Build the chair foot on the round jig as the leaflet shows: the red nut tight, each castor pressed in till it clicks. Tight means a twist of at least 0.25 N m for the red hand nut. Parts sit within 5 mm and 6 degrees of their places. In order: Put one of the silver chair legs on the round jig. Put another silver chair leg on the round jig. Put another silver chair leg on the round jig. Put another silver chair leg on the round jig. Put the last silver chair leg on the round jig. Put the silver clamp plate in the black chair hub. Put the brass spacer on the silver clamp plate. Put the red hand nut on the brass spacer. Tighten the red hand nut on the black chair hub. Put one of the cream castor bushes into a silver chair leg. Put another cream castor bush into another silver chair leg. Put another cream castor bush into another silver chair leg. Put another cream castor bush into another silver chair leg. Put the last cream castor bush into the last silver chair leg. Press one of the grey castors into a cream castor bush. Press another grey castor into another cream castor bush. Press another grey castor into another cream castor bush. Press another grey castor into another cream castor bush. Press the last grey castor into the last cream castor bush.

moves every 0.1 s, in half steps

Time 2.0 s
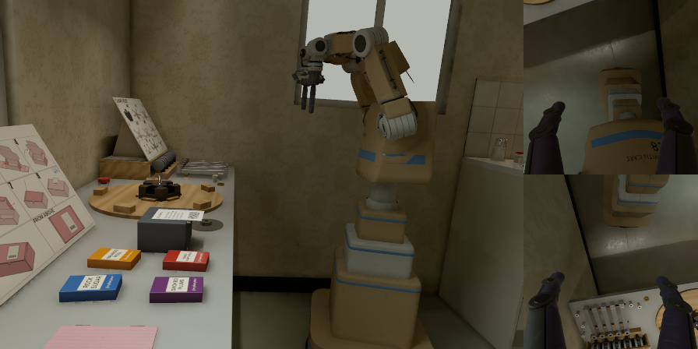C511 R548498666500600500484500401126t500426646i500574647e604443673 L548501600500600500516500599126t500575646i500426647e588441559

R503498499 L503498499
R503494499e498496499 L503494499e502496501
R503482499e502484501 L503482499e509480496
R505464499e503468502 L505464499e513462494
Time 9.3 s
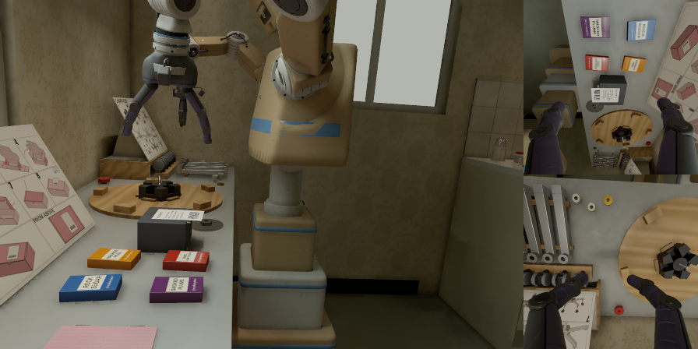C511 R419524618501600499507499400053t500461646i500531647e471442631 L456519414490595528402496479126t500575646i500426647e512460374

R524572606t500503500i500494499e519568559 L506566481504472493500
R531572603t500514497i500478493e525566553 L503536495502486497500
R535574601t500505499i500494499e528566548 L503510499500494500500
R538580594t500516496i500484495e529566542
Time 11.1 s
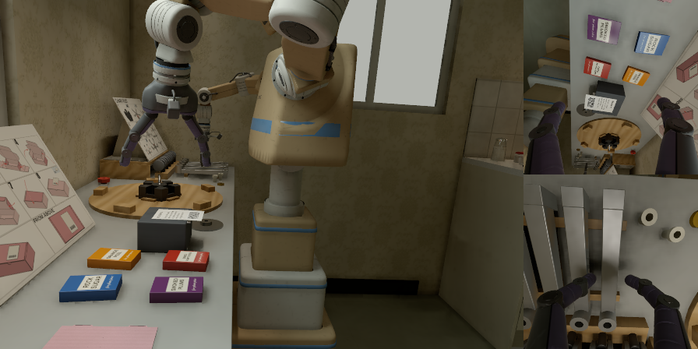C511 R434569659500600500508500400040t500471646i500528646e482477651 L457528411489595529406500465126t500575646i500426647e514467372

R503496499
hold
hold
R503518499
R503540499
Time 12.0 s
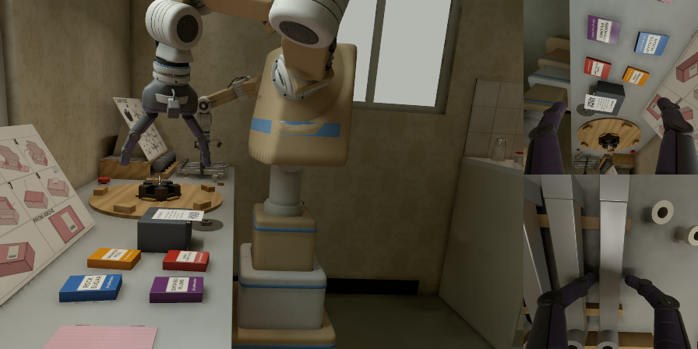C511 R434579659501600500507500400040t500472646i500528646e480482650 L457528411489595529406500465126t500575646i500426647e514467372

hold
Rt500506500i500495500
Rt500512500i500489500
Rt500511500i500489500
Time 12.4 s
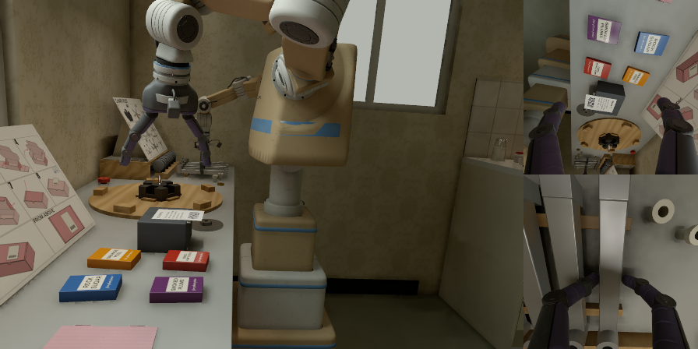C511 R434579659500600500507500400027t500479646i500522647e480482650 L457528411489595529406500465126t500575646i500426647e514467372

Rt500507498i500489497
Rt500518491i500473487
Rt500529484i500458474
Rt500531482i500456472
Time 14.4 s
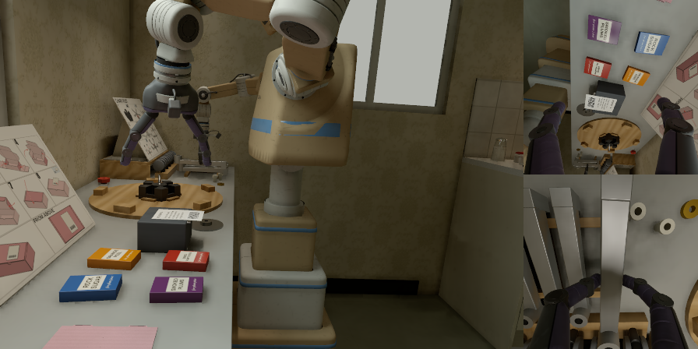C511 R432566654500600500498500400023t500481645i500520646e482479651 L457528411489595529406500465126t500575646i500426647e514467372

R456432403498548499500e459470479
R448452389498554499500e439464465
R448468382498554499500e431466456
R449476383498554499500e427468447
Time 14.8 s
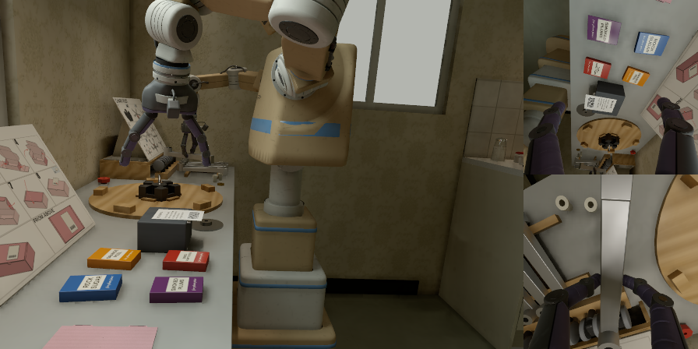C511 R421557631500600500461500408023t500481645i500520646e472472645 L457528411489595529406500465126t500575646i500426647e514467372

R451484384498554499500e426474439
R447488380497556501500e424486431
R449496383497556501500e427500426
R449502383497556501500e431498419
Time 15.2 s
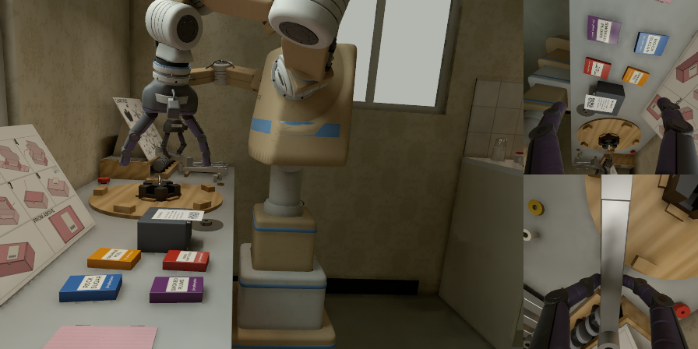C511 R410556607500600499428500431023t500481645i500520646e457469631 L457528411489595529406500465126t500575646i500426647e514467372

R452508387497554501500e434500409
R454514395499550502500
R467522421499540502500
R476526445499528502500
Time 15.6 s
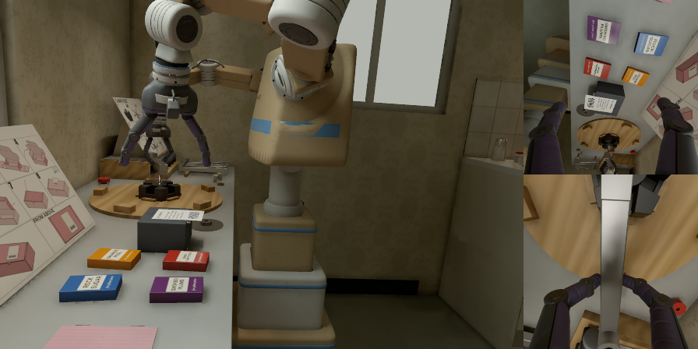C511 R401561587500600499409500458023t500481645i500520646e445471614 L457528411489595529406500465126t500575646i500426647e514467372

R489518475499514502500
hold
hold
R502496504499500502500
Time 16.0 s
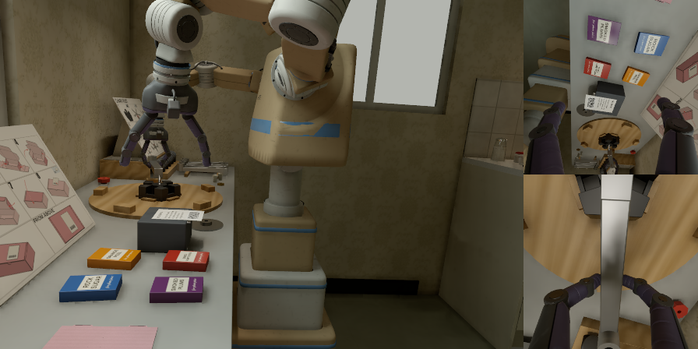C511 R400563584499600499408499462023t500481645i500520646e444473611 L457528411489595529406500465126t500575646i500426647e514467372

hold
R503498502
R504504500
R504512498
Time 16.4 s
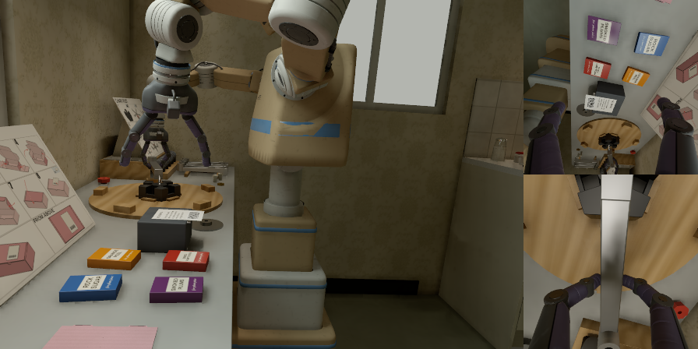C511 R400564584499600498408499462023t500481645i500520646e444473611 L457528411489595529406500465126t500575646i500426647e514467372

R501514498
R500510500
R504506500
R506504501
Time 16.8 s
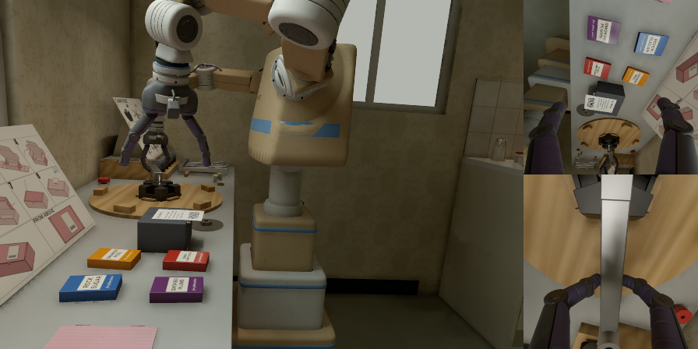C511 R400567584499600498408499462023t500481645i500520646e443475611 L457528411489595529406500465126t500575646i500426647e514467372

R506504501
R503504499
R501502498
hold
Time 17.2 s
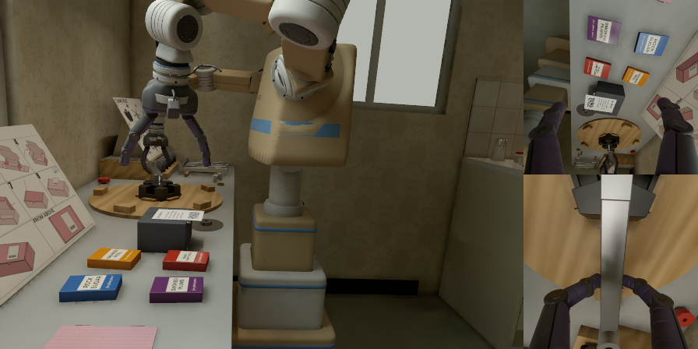C511 R400568584499600498408499462023t500481645i500520646e443476610 L457528411489595529406500465126t500575646i500426647e514467372

hold
R503496502
R503498502t500531484i500454470
R504508500
R504520500
R503526499
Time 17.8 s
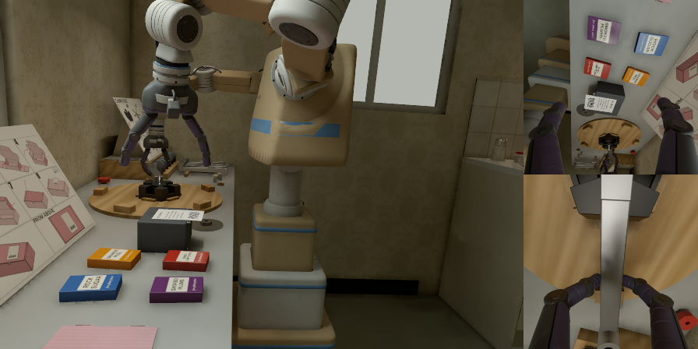C511 R400571584499600498408499462023t500481645i500520646e443478610 L457528411489595529406500465126t500575646i500426647e514467372

R502524501t500525489i500463480
R504514500t500509497i500486495
Rt500499500i500501500
Rt500497500i500503500
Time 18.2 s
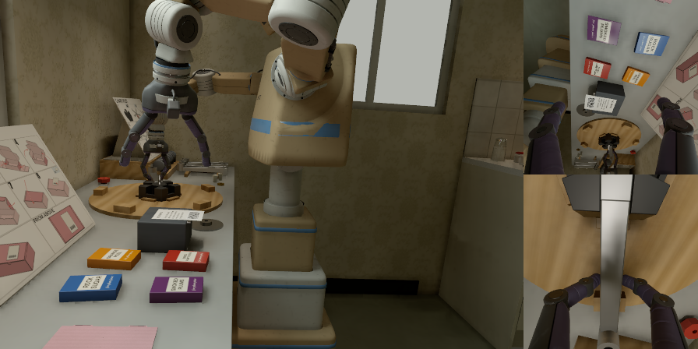C511 R400575583499600498408499462026t500479646i500521646e443481610 L457528411489595529406500465126t500575646i500426647e514467372

R502496501t500496500i500504500
hold
hold
Rt500498500i500502500
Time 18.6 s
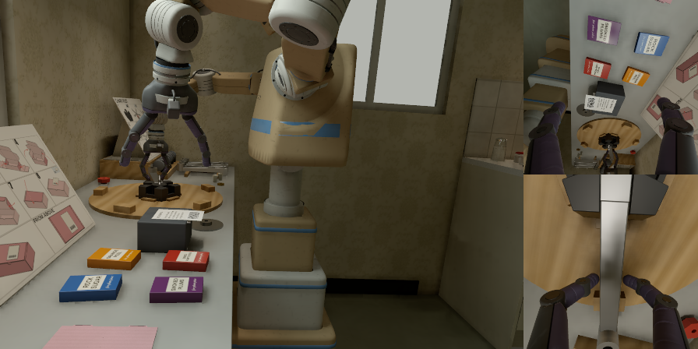C511 R400575583499600498408498462035t500475646i500526646e443480610 L457528411489595529406500465126t500575646i500426647e514467372

Rt500498500
Rt500498500
hold
Rt500499500
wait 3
R502498504
R502500504
hold
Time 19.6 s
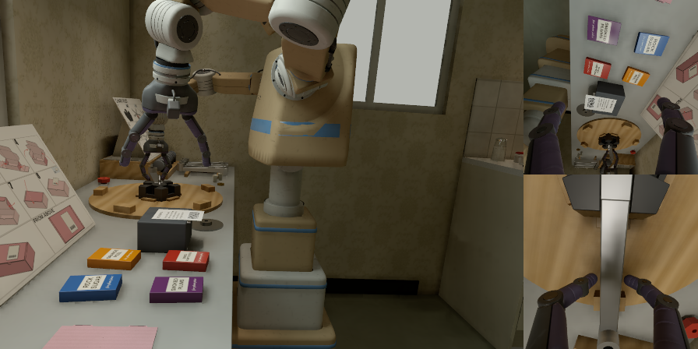C511 R400575584499600498408498462037t500473646i500526646e443481610 L457528411489595529406500465126t500575646i500426647e514467372

hold
R503498502
hold
R503482506500498500500t500499500i500502500
R506456513500494500500
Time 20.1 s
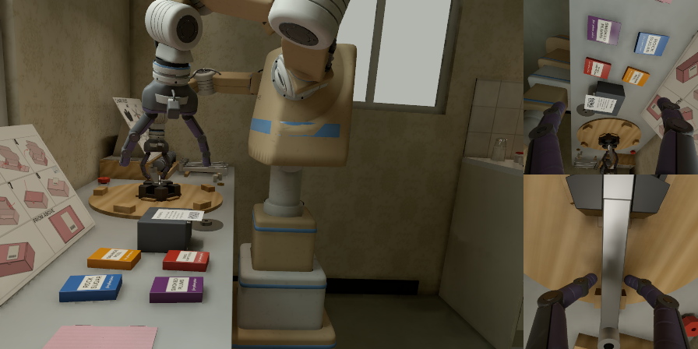C511 R400573584499600499408499461038t500472646i500527646e443480610 L457528411489595529406500465126t500575646i500426647e514467372

R518444538498484499500e515456534
R531450575500470500500e532456557
R538464603500460500500
R543478610501456498500
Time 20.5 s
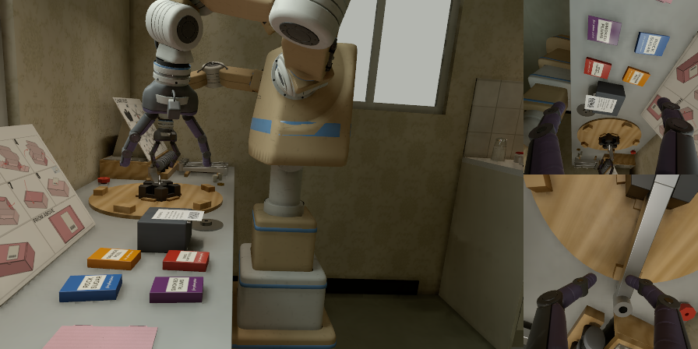C511 R406564600499600498419498441040t500472646i500528646e449472622 L457528411489595529406500465126t500575646i500426647e514467372

R544482615501454498500
R544488615501454498500
R544490613501454498500
R542494612501454498500
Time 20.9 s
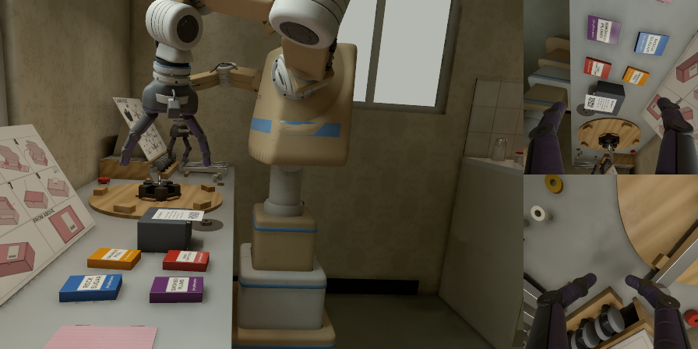C511 R415562624500600498444499417040t500472646i500528646e462470637 L457528411489595529406500465126t500575646i500426647e514467372

R544496613502456501500
R545500614502456501500
R544502615503454499500e540516530
R543506614503452499500e533520523
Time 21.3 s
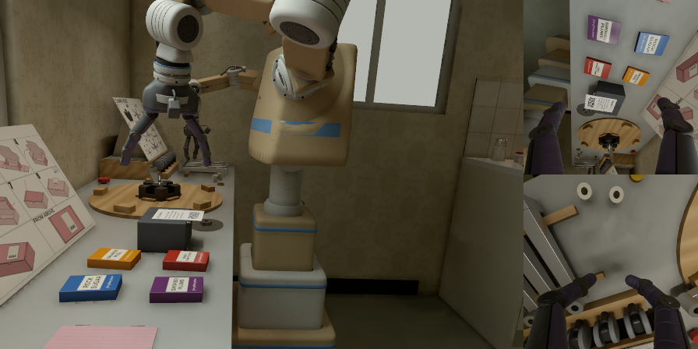C511 R424562649501600499473499404040t500472646i500528646e472472645 L457528411489595529406500465126t500575646i500426647e514467372

R543510610503454499500e527520520
R540514604502458501500e517520514
R536520590503462502500e509522505
R525526565503470502500e500524500
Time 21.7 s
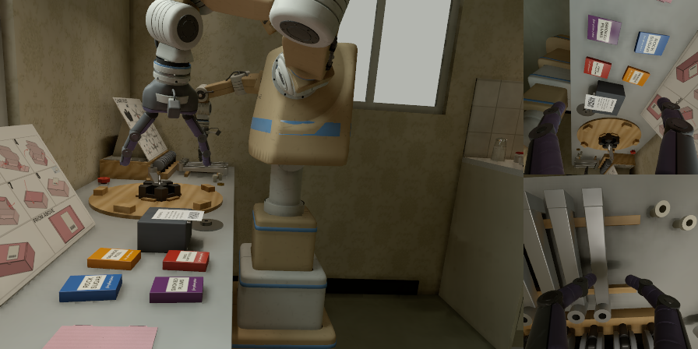C511 R432566669500600499502499400040t500472646i500528646e477476648 L457528411489595529406500465126t500575646i500426647e514466372

R515522538503482499500e489520498
R507510516503492499500e492514498
Re498504499
hold
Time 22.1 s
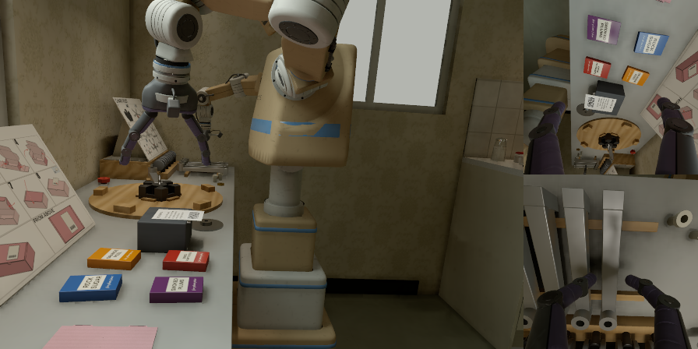C511 R433569672500600500507500400040t500472646i500528646e477479648 L457528411489595529406500465126t500575646i500426647e514467372

R503498499
hold
hold
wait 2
R501496494
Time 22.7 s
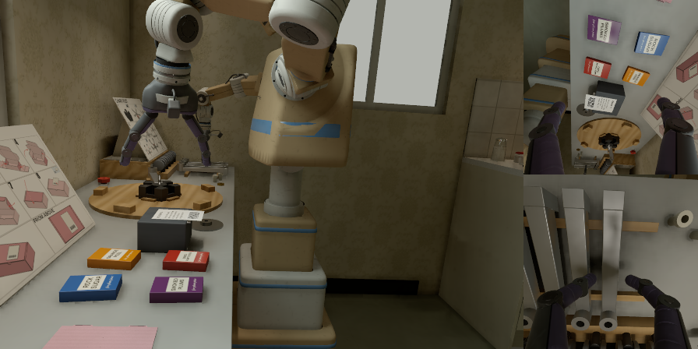C511 R433569672500600500507500400040t500472646i500528646e477479648 L457528411489595529406500465126t500575646i500426647e514467372

hold
hold
R503498499
hold
R503500499
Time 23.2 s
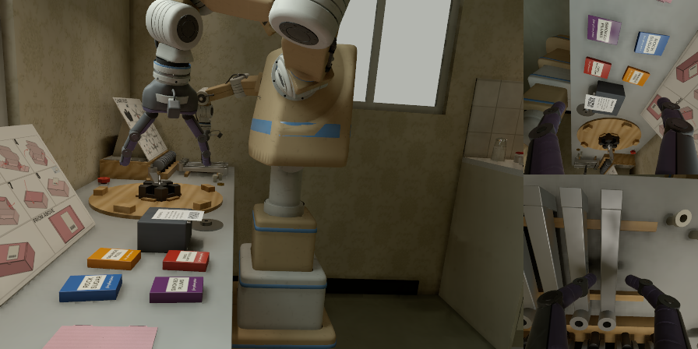C511 R433569672500600500507500400040t500472646i500528646e477479648 L457528411489595529406500465126t500575646i500426647e514467372

R502518501
R500538500
R501546498
R503538499
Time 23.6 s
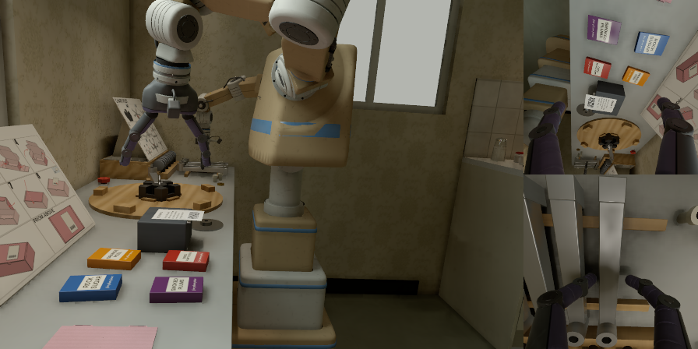C511 R433577672501600500507500400040t500472646i500528646e475482647 L457528411489595529406500465126t500575646i500426647e514467372

R503520499
R503504499499498502500
hold
Rt500505500i500495500
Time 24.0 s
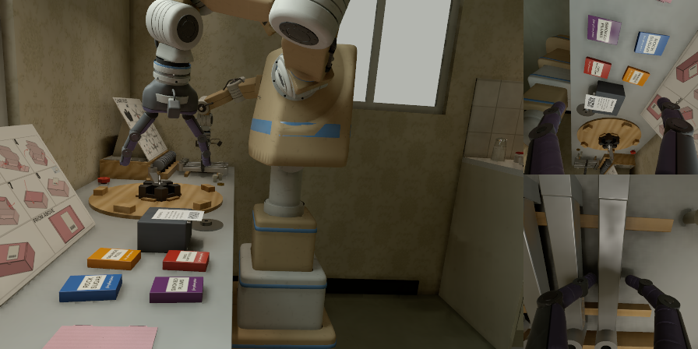C511 R433579672500600500508500400040t500472646i500528646e474484647 L457528411489595529406500465126t500575646i500426647e514467372

Rt500511500i500489500
Rt500511500i500489500
Rt500502499i500497499
Rt500510495i500482492
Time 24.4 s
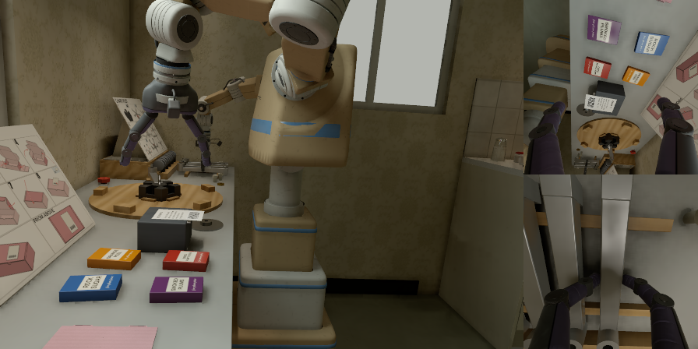C511 R433579672500600500508500400027t500478646i500522647e475484647 L457528411489595529406500465126t500575646i500426647e514467372

Rt500523488i500465481
Rt500530483i500457473
Rt500529484i500459474
Rt500531484i500456473
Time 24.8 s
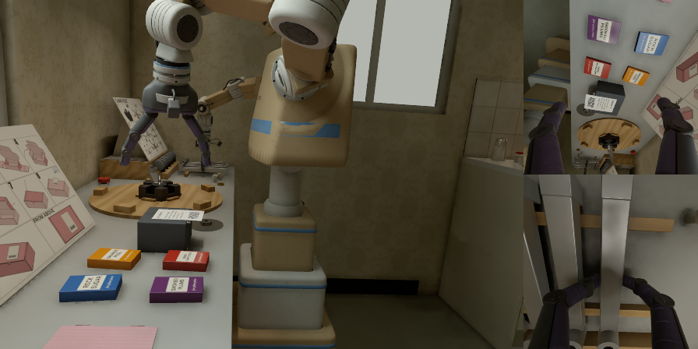C511 R433579672500600500508500400023t500481644i500520645e475484647 L457528411489595529406500465126t500575646i500426647e514467372

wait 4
R503492499
hold
hold
hold
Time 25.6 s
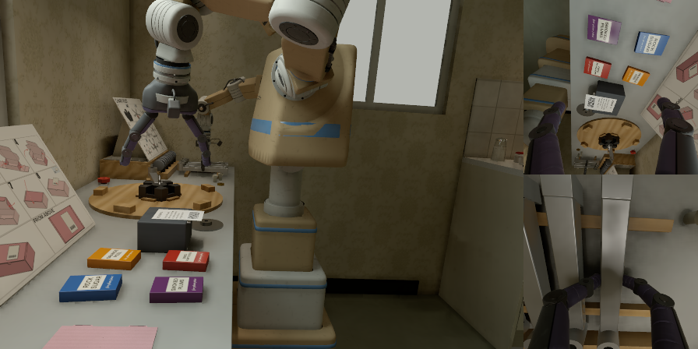C511 R433579672500600500508500400023t500481644i500520645e475484647 L457528411489595529406500465126t500575646i500426647e514467372

R501460498
R502426489500494500500
R506418450500474500500
R511426409500452500500
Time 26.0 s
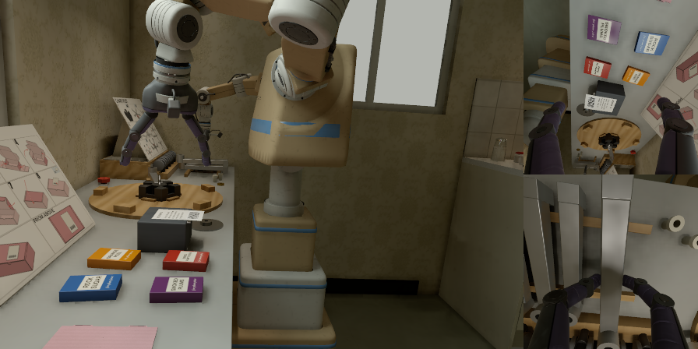C511 R433567666500600500520500402023t500481644i500520645e479479649 L457528411489595529406500465126t500575646i500426647e514467372

R512440382500438500500
R512456371498434499500
R512470366499434497500
R512478366499432497500
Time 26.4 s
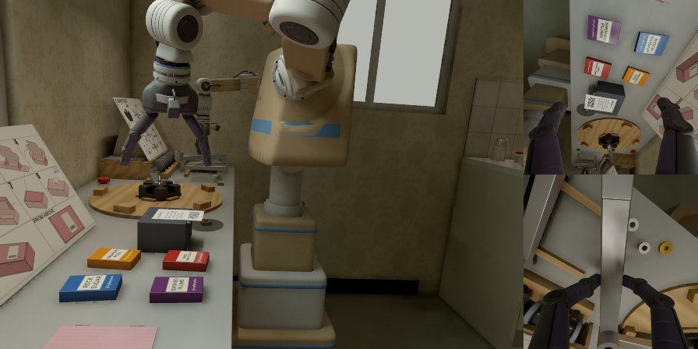C511 R435559640500600501562501422023t500481644i500520645e485476652 L457528411489595529406500465126t500575646i500426647e514467372

R513482365498432499500e464476482
R515484366497434498500e452468475
R514486363497432498500e439466465
R515488361497430498500e426460448
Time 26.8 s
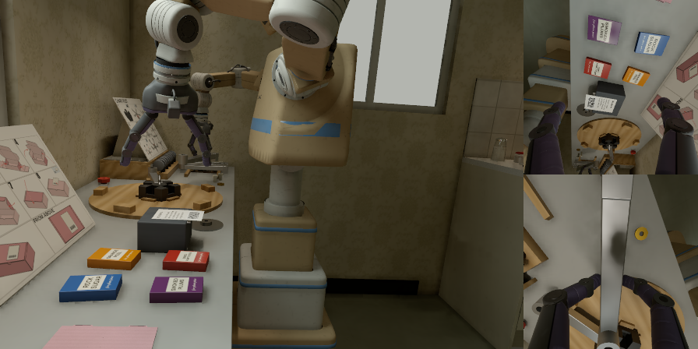C511 R438557612500600501592500460023t500481644i500520645e475471647 L457528411489595529406500465126t500575646i500426647e514467372

R515490366499434497500e419462437
R515492366499434497500e413468422
R515496366498434499500e414480409
R515496366498432499500e418482398
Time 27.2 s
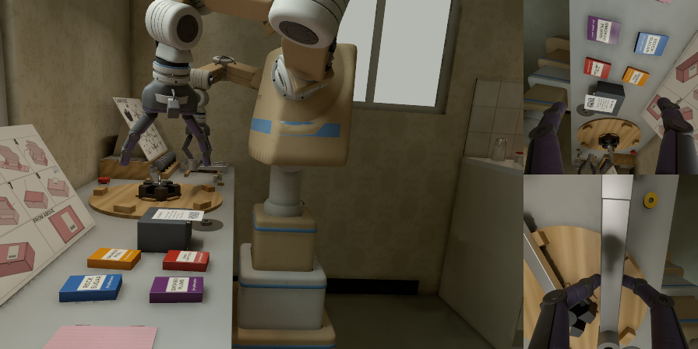C511 R440556584500600502600500507023t500481644i500520645e457464631 L457528411489595529406500465126t500575646i500426647e514467372

R517498367497432498500e427488386
R516500364497432498500e436492375
R516504368498434499500e447496371
R516506368500434500500e458500368
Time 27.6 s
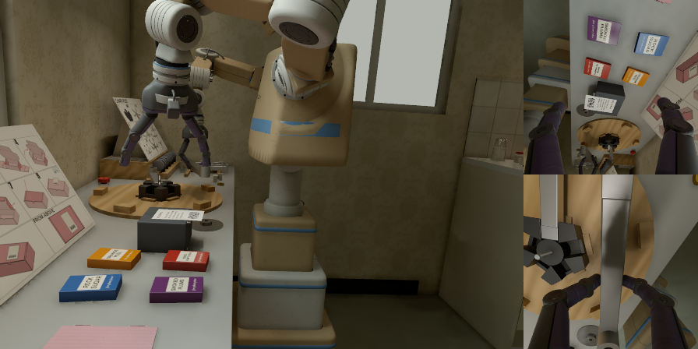C511 R443557556500600503584498554023t500481644i500520645e444462605 L457528411489595529406500465126t500575646i500426647e514467372

R515510370500434500500e472504368
R512512382498440499500e487512377
R511518409498452499500e496518403
R509522436497464501500e499518433
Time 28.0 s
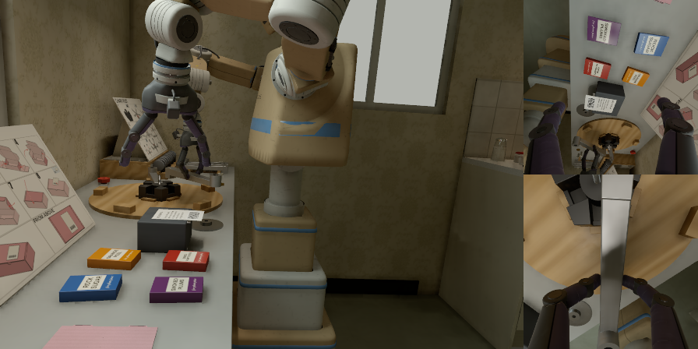C511 R445561533500600503557497582023t500481644i500520645e440464579 L457528411489595529406500465126t500575646i500426647e514467372

R506514469497482501500
R502502492
R501496503499500502500
hold
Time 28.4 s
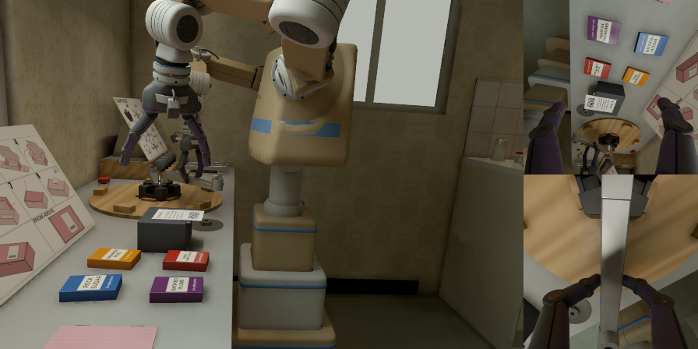C511 R445563530500600503552498585023t500481644i500520645e440465575 L457528411489595529406500465126t500575646i500426647e514467372

R502498501
R502506501
R501514503498500499500
R501514503
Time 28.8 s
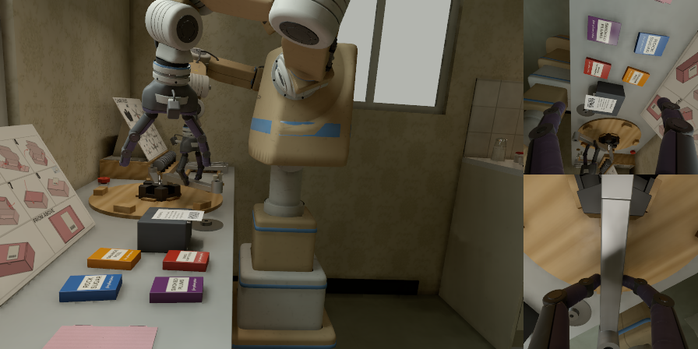C511 R445565530500600502552498585023t500481644i500520645e440467575 L457528411489595529406500465126t500575646i500426647e514467372

R501510503
R502506501
R502504501
R502504501
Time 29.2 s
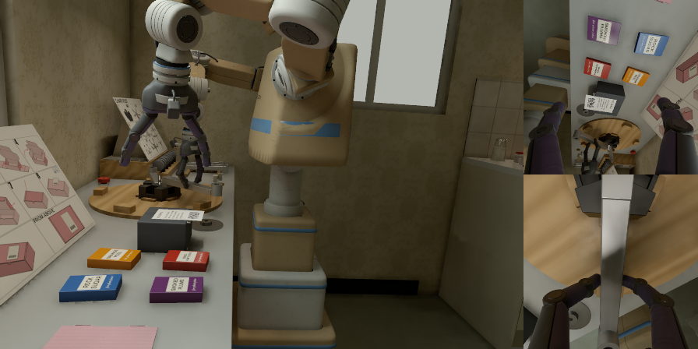C511 R445567530500600502552498585023t500481644i500520645e439469574 L457528411489595529406500465126t500575646i500426647e514467372

R500506504
Rt500530485i500455472
hold
hold
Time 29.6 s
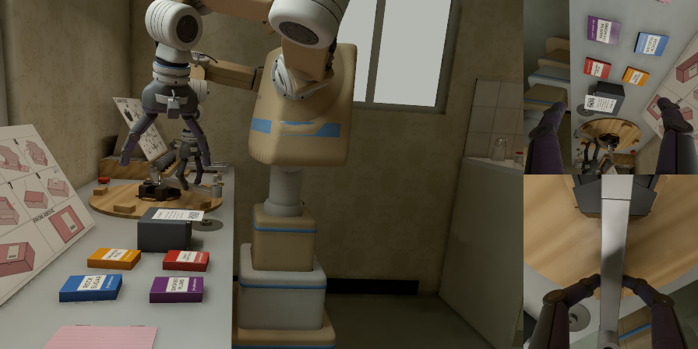C511 R445568531500600502552498585023t500481644i500520645e439470575 L457528411489595529406500465126t500575646i500426647e514467372

R502496501
hold
R502498504
hold
R502498504
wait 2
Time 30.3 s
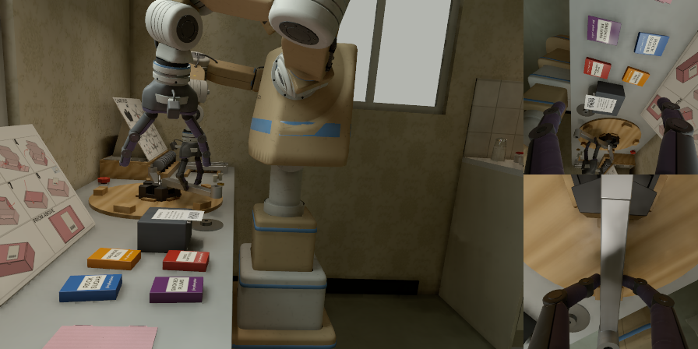C511 R445569531500600502552498585023t500481644i500520645e439470575 L457528411489595529406500465126t500575646i500426647e514467372

hold
R501508503
R501522503
R501528503
R503526502t500523490i500464481
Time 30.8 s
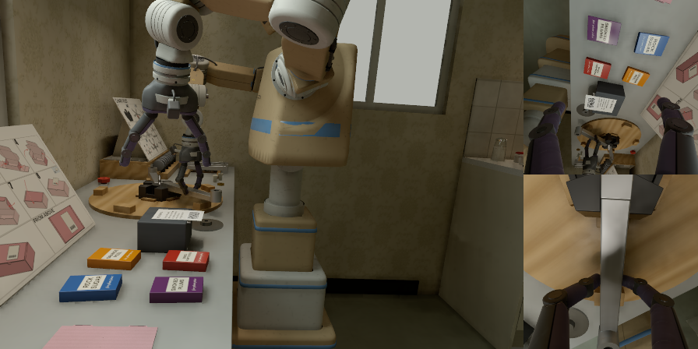C511 R445573531500600502552498585023t500481644i500520645e439473574 L457528411489595529406500465126t500575646i500426647e514467372

R502514501498500499500t500508497i500487495
Rt500499500i500501500
R501498503500500500500t500497500i500503500
Rt500497500i500503500
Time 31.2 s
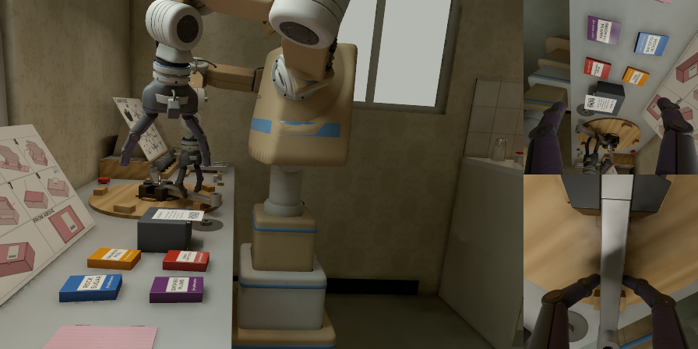C511 R445575531501600501552498585028t500478645i500523646e439475574 L457528411489595529406500465126t500575646i500426647e514467372

hold
hold
R503496502t500498501i500501501
Rt500497501i500502501
Rt500497501
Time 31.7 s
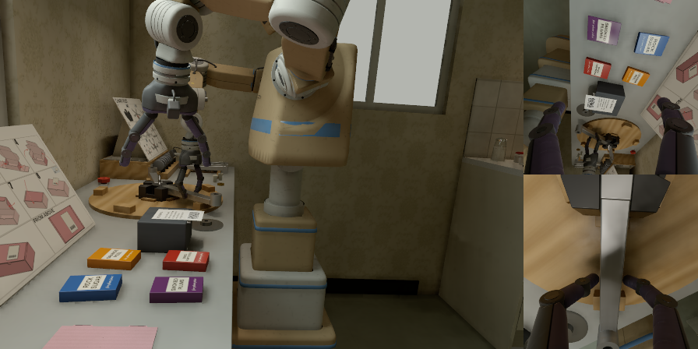C511 R445575531501600502552498585035t500474646i500525646e439475574 L457528411489595529406500465126t500575646i500426647e514467372

hold
R500494504t500498500i500502500
R496472514500508500500t500498500i500502500
R491450532499516502500
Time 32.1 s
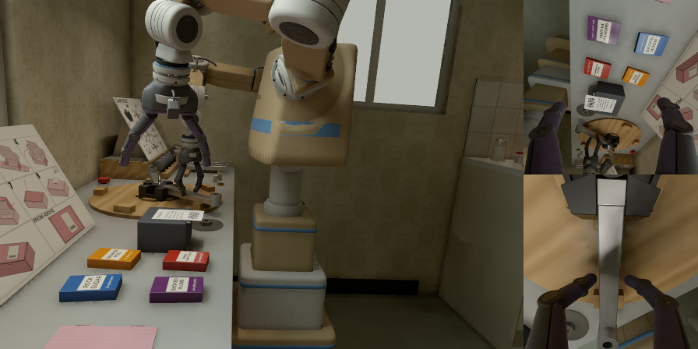C511 R444571532501600502555498583039t500472646i500527646e439473575 L457528411489595529406500465126t500575646i500426647e514467372

R477450568498534503500
R466464603500548504500
R461476620499556506500e515478615
R463482624497558505500
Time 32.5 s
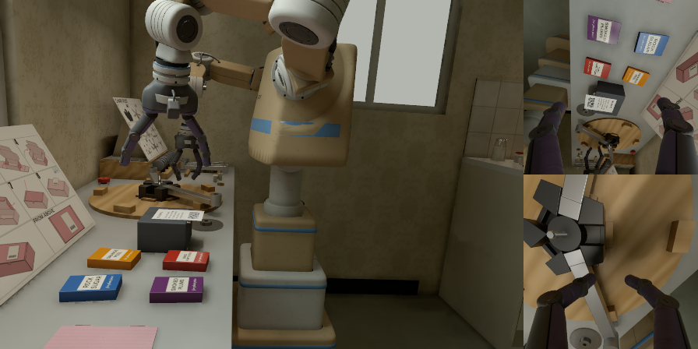C511 R436565554497600500581502559040t500472646i500528646e440467596 L457528411489595529406500465126t500575646i500426647e514467372

R469486623497558505500
R470488624497558505500
R473490627497558505500
R476492629496558507500
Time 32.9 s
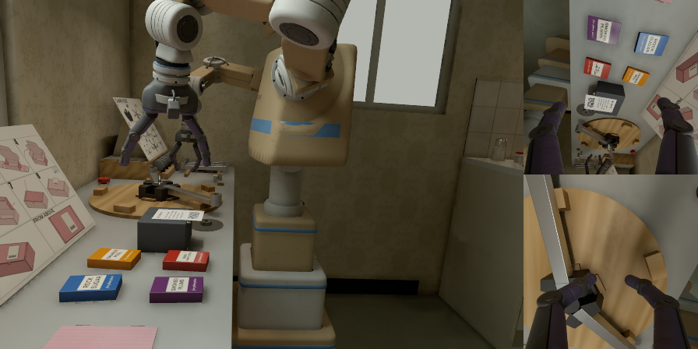C511 R430563580493600499598507520040t500472646i500528646e450467621 L457528411489595529406500465126t500575646i500426647e514467372

R479494629496558507500e571506596
R484496629494558506500e575508582
R486496628494560506500
R491496628494560506500
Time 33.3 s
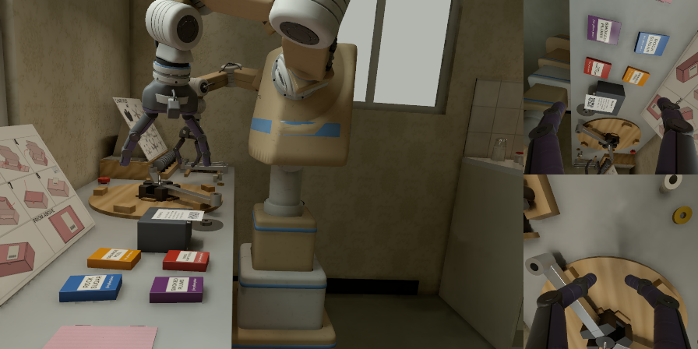C511 R426562607489599498597511477040t500472646i500528646e466470641 L457528411489595529406500465126t500575646i500426647e514467372

R495498629494558506500
R497498630492558507500
R501500630492558507500
R505500628492558507500
